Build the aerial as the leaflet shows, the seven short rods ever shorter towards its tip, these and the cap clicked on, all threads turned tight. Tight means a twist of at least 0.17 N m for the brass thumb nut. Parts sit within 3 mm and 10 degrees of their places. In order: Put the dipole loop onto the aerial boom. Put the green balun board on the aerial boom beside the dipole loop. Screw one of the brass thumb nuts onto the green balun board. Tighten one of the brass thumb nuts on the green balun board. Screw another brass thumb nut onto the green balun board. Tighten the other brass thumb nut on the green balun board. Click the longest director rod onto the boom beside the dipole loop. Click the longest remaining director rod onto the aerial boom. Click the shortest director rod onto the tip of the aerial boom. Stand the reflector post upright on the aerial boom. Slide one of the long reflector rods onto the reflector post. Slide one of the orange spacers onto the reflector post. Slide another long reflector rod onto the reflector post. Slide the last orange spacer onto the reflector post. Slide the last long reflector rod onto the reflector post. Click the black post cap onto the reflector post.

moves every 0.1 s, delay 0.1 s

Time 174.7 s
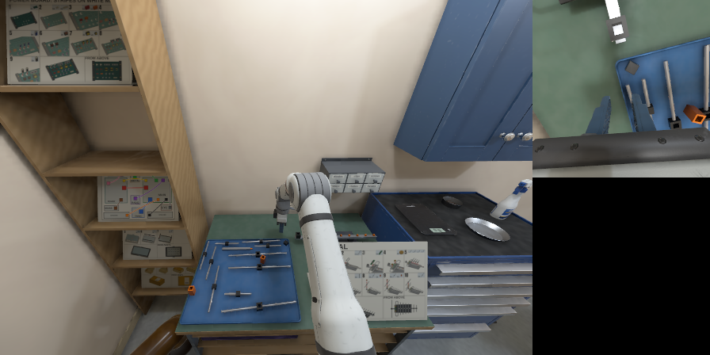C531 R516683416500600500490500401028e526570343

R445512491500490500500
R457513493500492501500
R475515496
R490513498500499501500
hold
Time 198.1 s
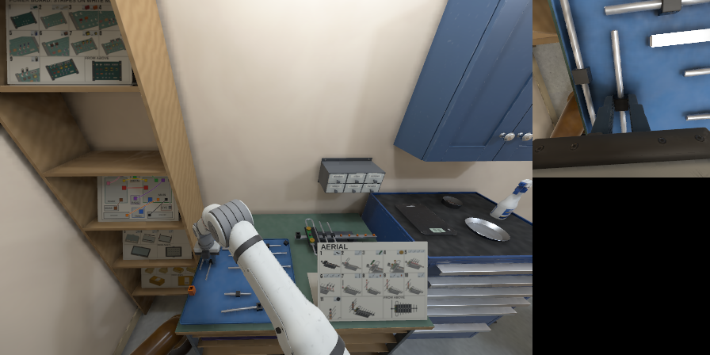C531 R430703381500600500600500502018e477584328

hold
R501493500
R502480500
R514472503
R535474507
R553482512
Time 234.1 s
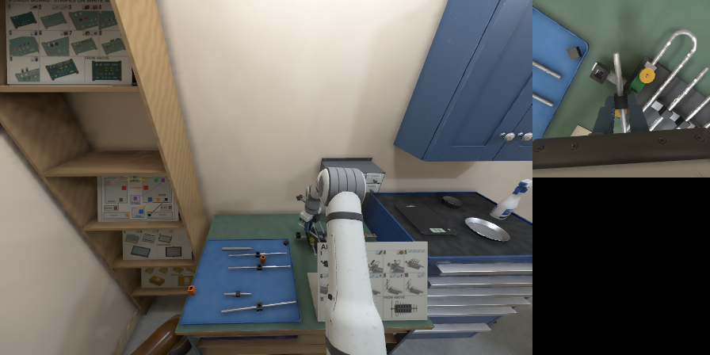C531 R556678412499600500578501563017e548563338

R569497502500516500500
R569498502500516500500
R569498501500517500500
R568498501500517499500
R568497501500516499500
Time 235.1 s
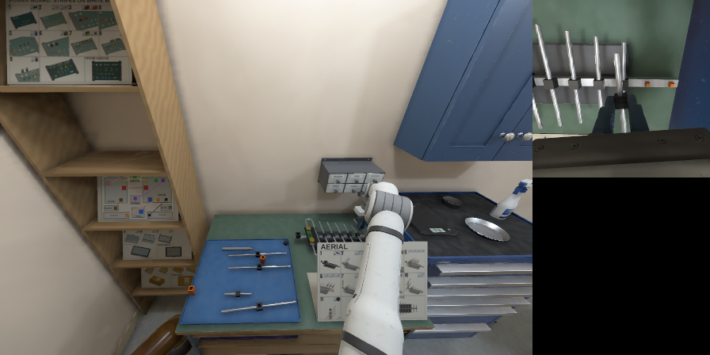C531 R627677414499600500600501508017e585588339

R518521501
R506518500
hold
hold
R500499500
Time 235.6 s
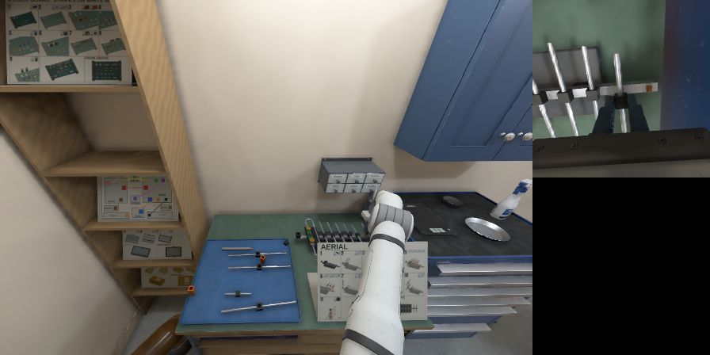C531 R634684414500600500600500504017e588595340

hold
hold
R500504501
R500509502
R500511503
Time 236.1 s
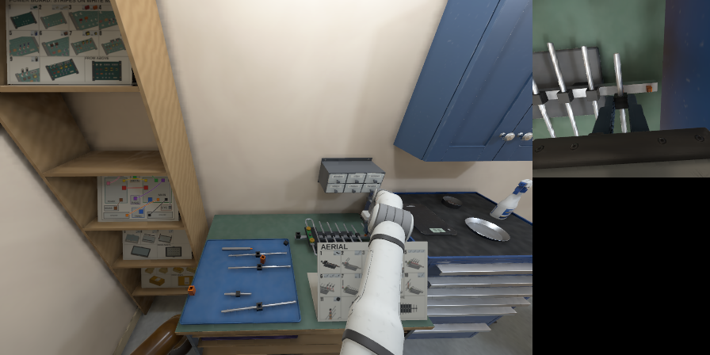C531 R634685415500600500600500504017e589597340

R500509503
R500506501501501500500
R500506500
R500507500
R500506500
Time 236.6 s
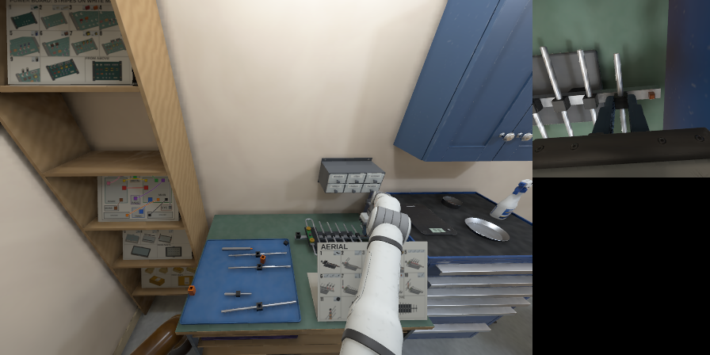C531 R634689416500600500600500503017e589599341

hold
hold
R500507500
R500510500
R500511500
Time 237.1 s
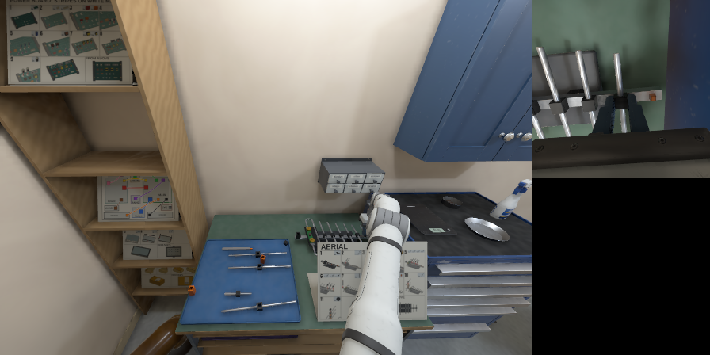C531 R634690416500600501600500503017e589600342

R500510500
R500505500
R500500500
R500498500
R500497500
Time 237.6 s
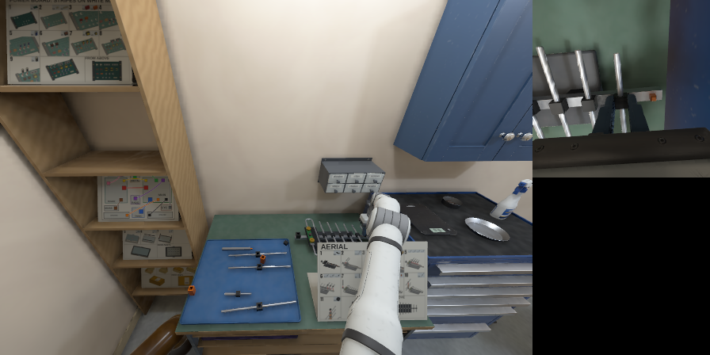C531 R634690415500600500600500503017e589599341

hold
hold
R500496500
hold
hold
R500496500500500500511
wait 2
R500498499
hold
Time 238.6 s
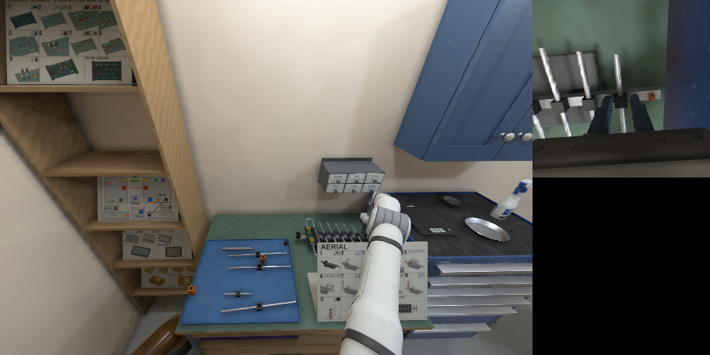C531 R634689416500600501600500503028e589599341

hold
R499493500
R499480500
R491470499500497500500
R478467497500494500500
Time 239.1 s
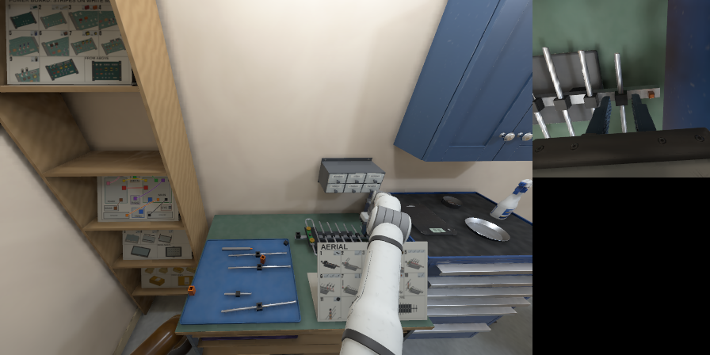C531 R633684416500600501600500503028e588594340

R460475496500491500500
R445488495500487500500
R435498493499485500500
R432501492499484500500
R432502492500484500500
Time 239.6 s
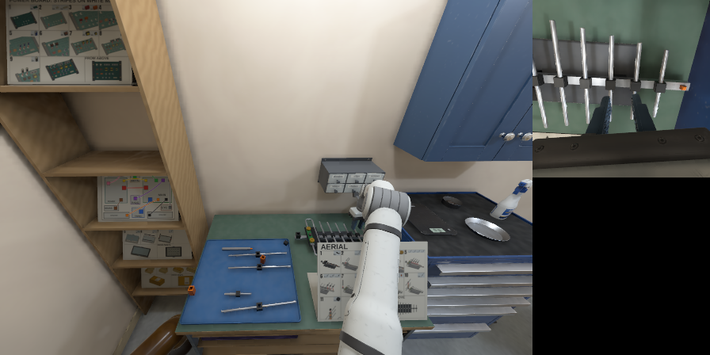C531 R613677413500600500598500520028e577577338

R432502492500483501500
R432502493500483501500
R432502493500484500500
R432502492500484500500
R432502492500484500500
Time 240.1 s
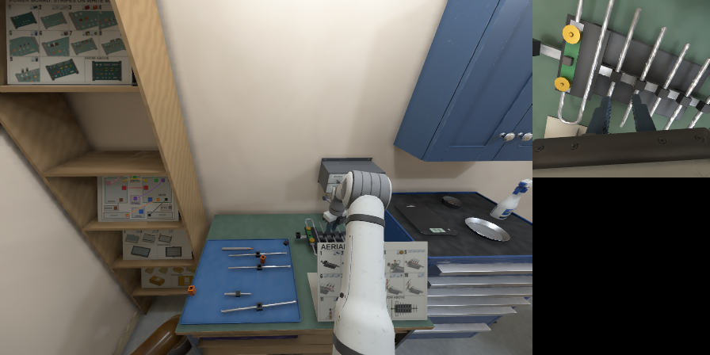C531 R578678409500600501588500548028e559564337

R433502490500484501500
R434503487499484501500
R437503483499483500500
R439504478500483500500
R440505473500484500500
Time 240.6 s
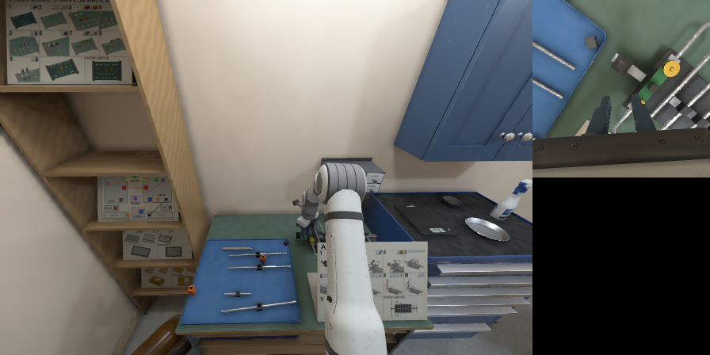C531 R545679403500600500571500571028e542558335

R442505468500484501500
R445506465500484501500
R447506460500484501500
R448506457500484500500
R448507455500484500500
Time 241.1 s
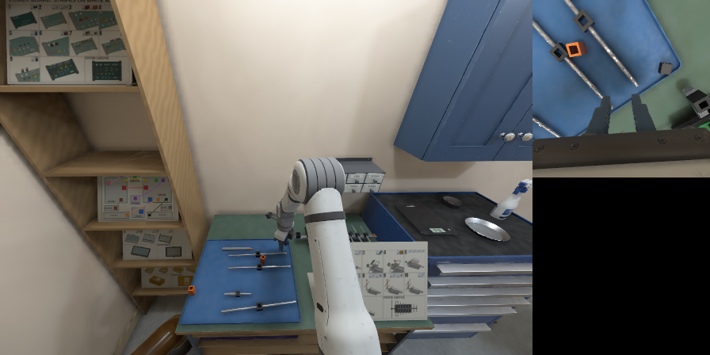C531 R514683384500600500545500589028e523551327

R449507456499484500500
R449507455499484500500
R449507456500483501500
R449507455500483501500
R450508456499484500500
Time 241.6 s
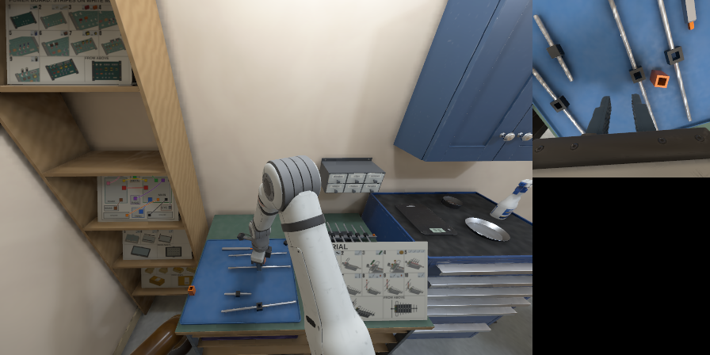C531 R488687361500600500518499598028e507548318

R451508457499485500500
R461510466500488501500
R477514479500493501500
R490513492
R497508498499499500500
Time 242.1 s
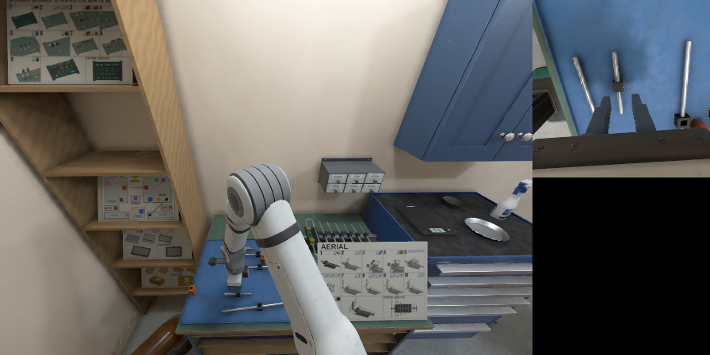C531 R470692344500600500498500600028e494550313

hold
hold
R500499501
R500501501
R500508500
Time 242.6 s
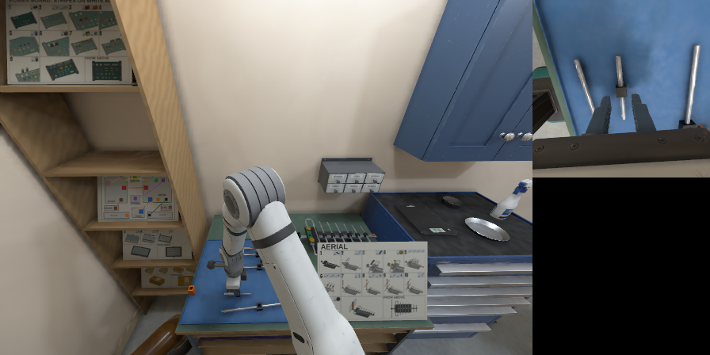C531 R469693344500600500497500600028e494551313

R500515499
R500518500
R500517500
R501515500
R500513499
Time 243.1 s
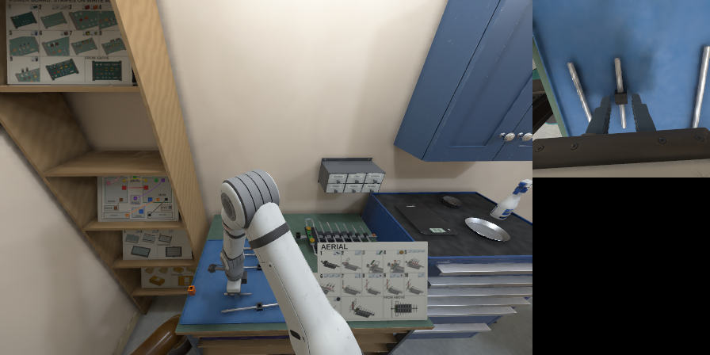C531 R469700344500600500497500600028e490557318

R500507500
hold
R500500500
hold
hold
R500499500500500500472
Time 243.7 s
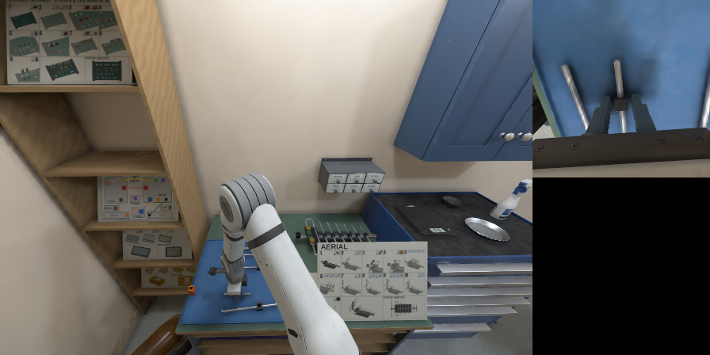C531 R469703344500600500497500600028e490558319

hold
hold
hold
hold
hold
R501493500
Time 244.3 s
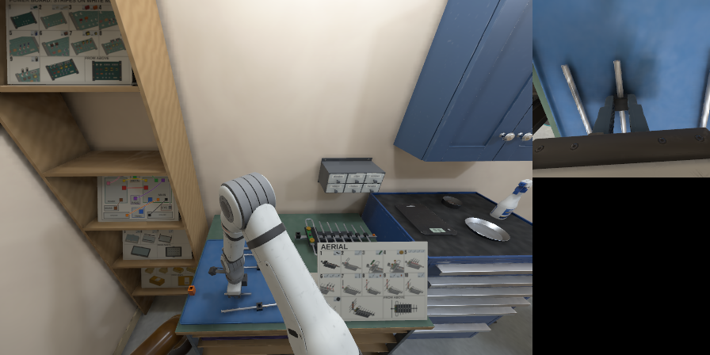C531 R469703344500600500497500600017e490558319

R501480500
R504466503500501500500
R509458508500503500500
R518460516500506500500
R528469525500508500500
